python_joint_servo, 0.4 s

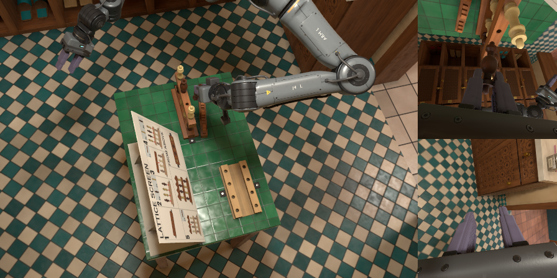R joints -18 16 -22 120 27 -52 113, 451 -209 974, 74 -4 -67, 62 -35 71, 38. L joints -17 77 -9 135 -62 10 6, 219 220 1050, -16 -64 -75, 86 -46 20, 19. Torso joints 575. Base. Camera 742 594 2156, -34 -20 -92, -66 75 8
right.servo_j([-0.316, 0.280, -0.392, 2.097, 0.471, -0.901, 1.967])
right.gripper.move(0.038)
left.servo_j([-0.297, 1.343, -0.153, 2.357, -1.089, 0.176, 0.113])
left.gripper.move(0.019)
torso.move(0.575)
base.move(0.000, 0.000, 0.000)

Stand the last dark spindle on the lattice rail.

right.servo_j([-0.316, 0.279, -0.396, 2.096, 0.475, -0.900, 1.965])
left.servo_j([0.067, 1.132, -0.411, 2.255, -1.313, 0.106, 0.395])
left.gripper.move(0.000)
